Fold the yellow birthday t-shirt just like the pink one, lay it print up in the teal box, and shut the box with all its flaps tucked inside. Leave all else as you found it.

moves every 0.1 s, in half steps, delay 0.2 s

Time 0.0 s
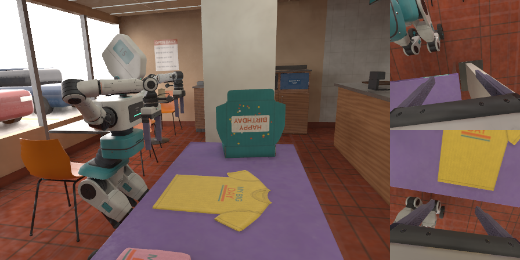C514 R450587539500600500480500402128e379522515 L469585712500600500520500598128e416527765

hold
E490498
E466493
E433486
E403480
E385477
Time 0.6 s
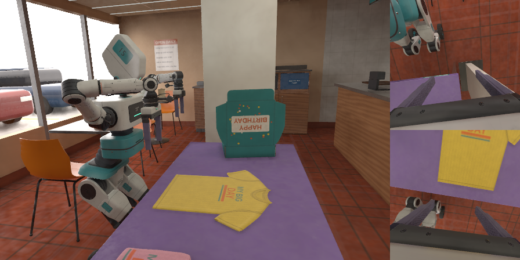C514 R450587539500600500480500402128e379522515 L469585712500600500520500598128e416527765

E384477
E400480
E432486
hold
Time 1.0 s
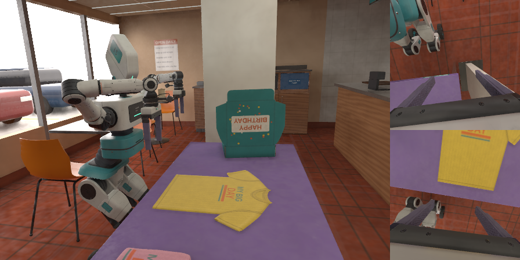C514 R450587539500600500480500402128e379522515 L469585712500600500520500598128e416527765

hold
hold
hold
hold
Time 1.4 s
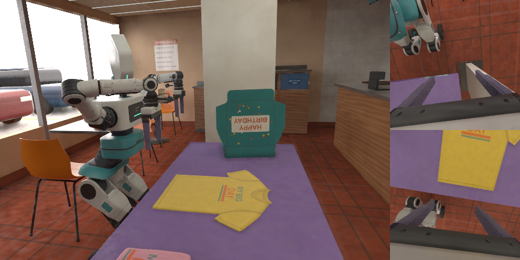C514 R450587539500600500480500402128e379522515 L469585712500600500520500598128e416527765

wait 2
E508499
E530495
E560490
E593485
E620481
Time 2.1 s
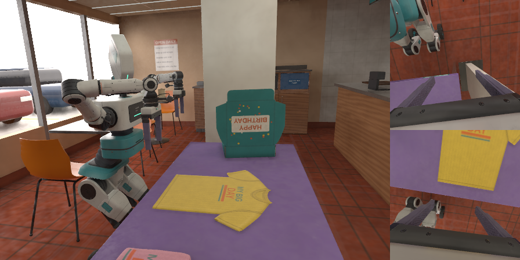C514 R450587539500600500480500402128e379522515 L469585712500600500520500598128e416527765

E639478
E647477
E644477
E630479
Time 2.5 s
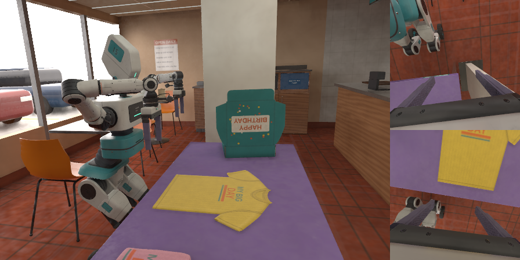C514 R450587539500600500480500402128e379522515 L469585712500600500520500598128e416527765

E606483
E574488
hold
hold
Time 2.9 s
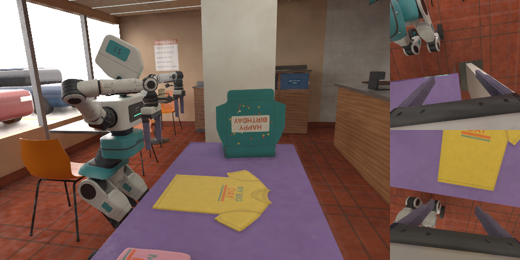C514 R450587539500600500480500402128e379522515 L469585712500600500520500598128e416527765

hold
hold
hold
hold
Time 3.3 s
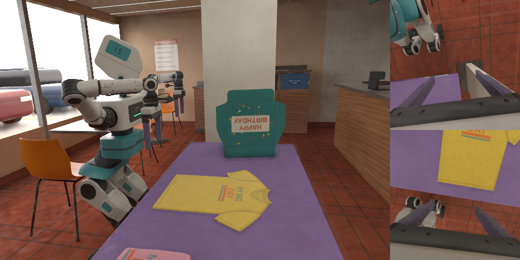C514 R450587539500600500480500402128e379522515 L469585712500600500520500598128e416527765

hold
R500498500 L500498500
R500488500e500488500 L500488500e500488500
R500472500e500472500 L500472500e500472500
R500458500e500460500 L500458500e500460500
R500450500e500456502 L500450500e498454498
R500452500e500456502 L500452500e498456498
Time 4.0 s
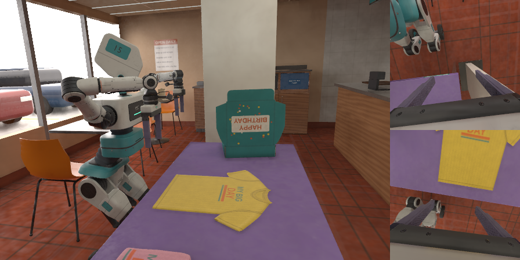C514 R450583539500600500480500402128e379519515 L469581712500600500520500598128e416524765

R500460500e500460500 L500460500e500460500
R500462500e500460500 L500462500e500460500
R500462500e500460500 L500462500e500460500
R500460500e500460500 L500460500e500460500
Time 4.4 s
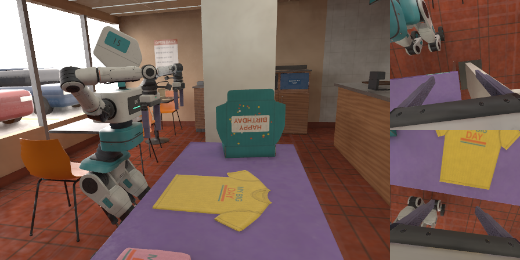C514 R450572539500600500480500402128e379507515 L469570712500600500520500598128e416512765

R500460500e500460500 L500460500e500462500
R500468500e500464498 L500468500e502464502
R500482500e501474496 L500482500e502474502
hold
